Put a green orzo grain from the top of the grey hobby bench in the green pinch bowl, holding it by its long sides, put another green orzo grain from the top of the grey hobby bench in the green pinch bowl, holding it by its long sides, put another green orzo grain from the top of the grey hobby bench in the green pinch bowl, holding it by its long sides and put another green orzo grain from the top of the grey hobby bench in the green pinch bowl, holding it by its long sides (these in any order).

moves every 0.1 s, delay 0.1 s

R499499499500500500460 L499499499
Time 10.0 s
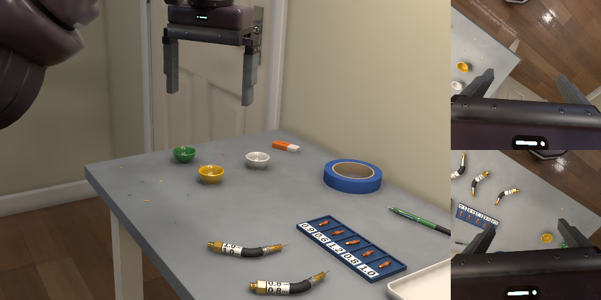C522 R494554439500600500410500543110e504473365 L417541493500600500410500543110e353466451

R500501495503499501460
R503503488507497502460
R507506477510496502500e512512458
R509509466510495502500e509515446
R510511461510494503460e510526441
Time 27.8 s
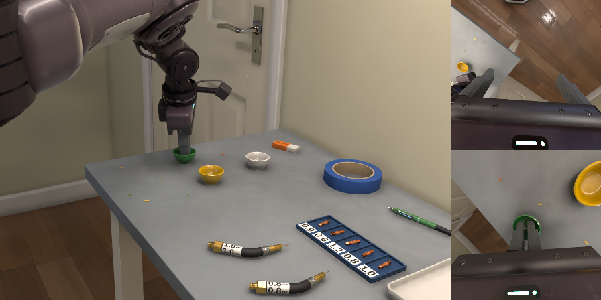C522 R480606513506596526497526404005e476516422 L417541493500600500410500543110e353466451

hold
hold
hold
R500490498
R499483496500499500510
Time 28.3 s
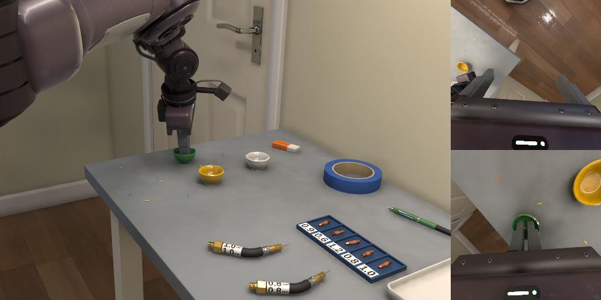C522 R480606512506596526497526403005e476516421 L417541493500600500410500543110e353466451

R496483492498495500500
R493488486496490499500
R488491479495486497500
R484494472494483497500
R482495468493482498500
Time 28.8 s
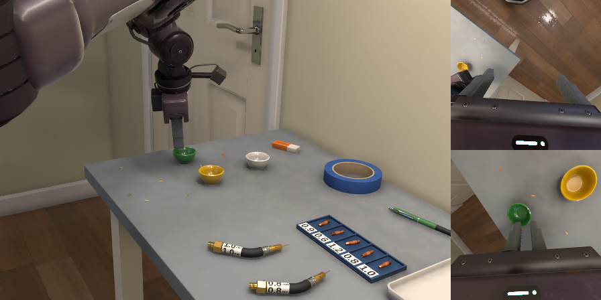C522 R476599506504598521514520403015e479508419 L417541493500600500410500543110e353466451

R481497465493482499500
R480499465494482499500
R480500465494482499500
R480502465493482499500e501488495
R480503465493482500500
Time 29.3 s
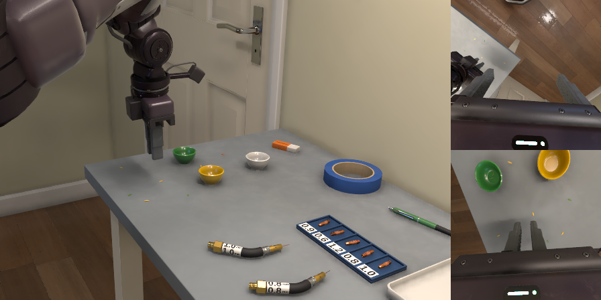C522 R466598487502599510547508412015e485500413 L417541493500600500410500543110e353466451

R482505469494483500500
R484506474495485501500
R488507480496487501500
R493507487497490501500
R496505493498495500500
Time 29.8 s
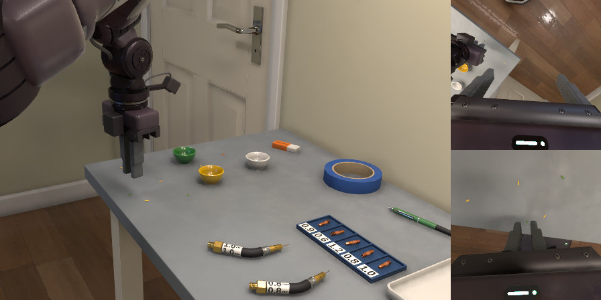C522 R459602473500600501570501429015e486496411 L417541493500600500410500543110e353466451

R498502497499498500500
hold
hold
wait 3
R501499500
hold
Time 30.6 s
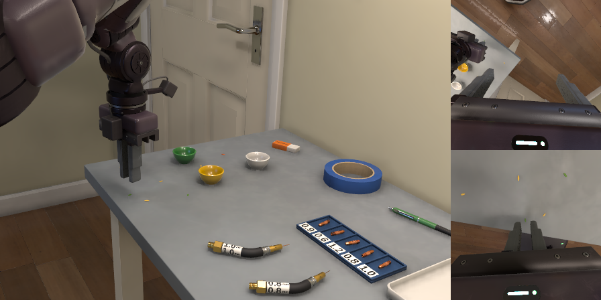C522 R458603472500600500573500431015e486496412 L417541493500600500410500543110e353466451

hold
hold
R500507499
R500514500
R500516500e502518505
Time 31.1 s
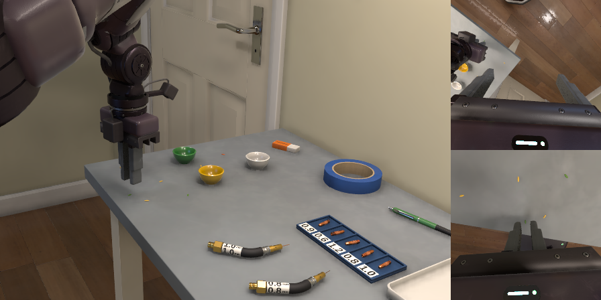C522 R458605472500600500573500431015e486497412 L417541493500600500410500543110e353466451

R500515499
R501512498
R500507499
R499503499
hold
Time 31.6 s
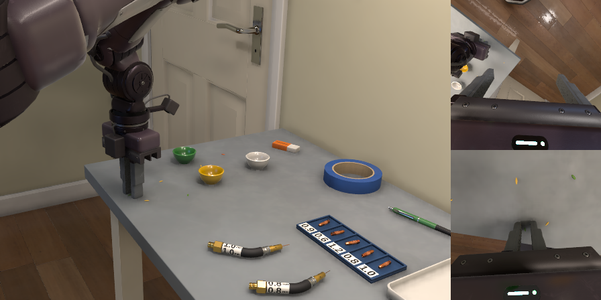C522 R459611473500600500573500431015e487503414 L417541493500600500410500543110e353466451

hold
R499501499500500500485
hold
hold
hold
hold
